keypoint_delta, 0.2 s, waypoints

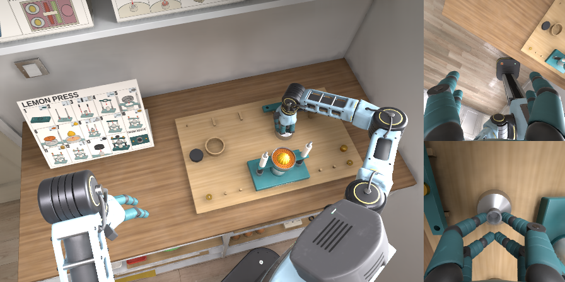R 286 1124 645, 0 100 0, 25 0 -97, 19, tips 18 -18 130, 19 17 131, -19 7 127, -19 -6 127. L -202 660 138, 0 100 0, 72 0 69, 112, tips 19 66 131, 19 -66 131, -19 -66 131, -19 66 131. Base. Camera 2047, 0 89 46, 100 0 0

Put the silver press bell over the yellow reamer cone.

R500500500503499486496499514t500504500i500492498m500504502r500496502 L500500500
